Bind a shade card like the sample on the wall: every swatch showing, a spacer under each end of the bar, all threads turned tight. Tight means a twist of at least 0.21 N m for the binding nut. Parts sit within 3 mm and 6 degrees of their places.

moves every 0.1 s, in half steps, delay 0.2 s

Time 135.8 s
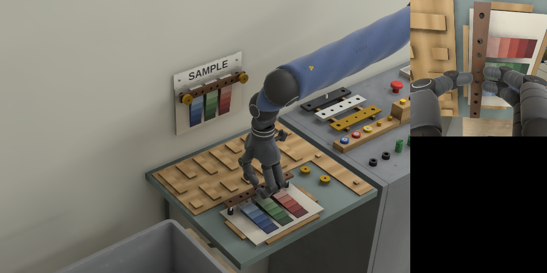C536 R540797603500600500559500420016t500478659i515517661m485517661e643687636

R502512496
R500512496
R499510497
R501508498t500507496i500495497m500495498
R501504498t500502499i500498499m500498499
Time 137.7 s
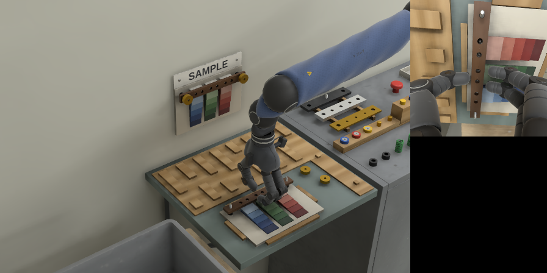C536 R540802603500600500559500420029t500473658i515525661m485525660e642690638

R527460509500502500500i500501500m500502500
R551464519500506500500
R573478532500510500500
R586494538501512498500e588502517
R592502539501516498500e595486498
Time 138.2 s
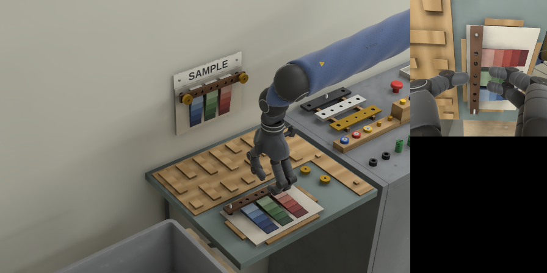C536 R551794607499600500556501417033t500471658i515527660m485527660e655687639

R591502537501518498500e597488497
R591502537501516498500e596508510
R589506540499516497500e594524518
R581516539499518497500e584532520
R570522530501516498500e569532519
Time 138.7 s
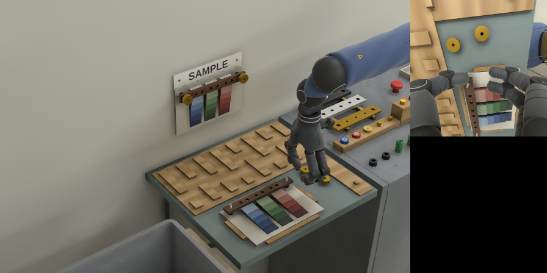C536 R573796618499600500544500410033t500471658i515527660m485527660e677686640

R550522521501512498500e548526515
R530514511501510498500
R514506503
hold
hold
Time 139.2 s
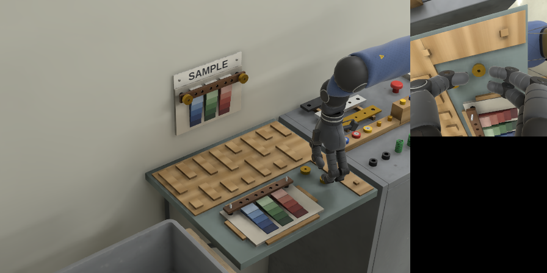C536 R588801625499600500532500405033t500471658i515527660m485527660e694693644

hold
R500508500
R500518500
R499524497
R499524497
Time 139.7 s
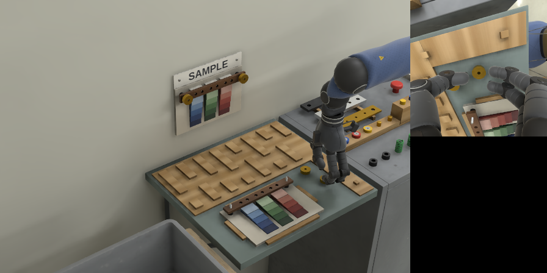C536 R588803625500600500532500405033t500471658i515527660m485527660e694693645

R499518497
R500510496
hold
hold
Rt500505500i500496500m500496500
